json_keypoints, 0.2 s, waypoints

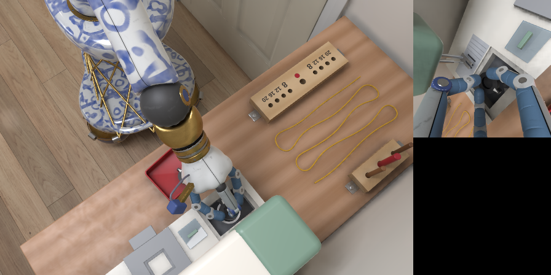R 705 91 96, 67 18 -72, -70 -18 -69, 20, tips 0 -10 143, 20 4 146, -22 7 146. Base. Camera 754 22 747, -29 12 -95, 38 92 0
{"arm": {"points": [624.7, 69.1, 183.2, 718.8, 94.4, 110.3, 690.6, 87.0, 82.5], "thumb": [0.0, -10.4, 142.6], "index": [20.0, 4.5, 146.1], "middle": [-22.5, 6.9, 146.2]}, "base": [0.0, 0.0, 0.000]}

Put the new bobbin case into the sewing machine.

{"arm": {"points": [624.9, 68.2, 179.6, 714.4, 91.4, 102.1, 696.2, 87.5, 84.2], "thumb": [0.0, -9.7, 142.7], "index": [4.7, 2.2, 140.1], "middle": [-8.0, 4.5, 140.7]}, "base": [0.2, 0.0, 0.000]}
